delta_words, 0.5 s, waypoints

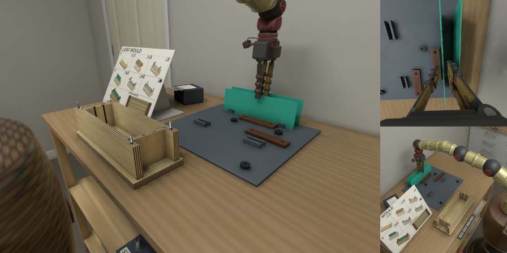R 259 207 782, 0 100 1, 73 0 69, 22. Base. Camera 325, -1 40 92, 100 1 0

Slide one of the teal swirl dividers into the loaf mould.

R right 6 down 12 near 7 tipaway 0 B500500500
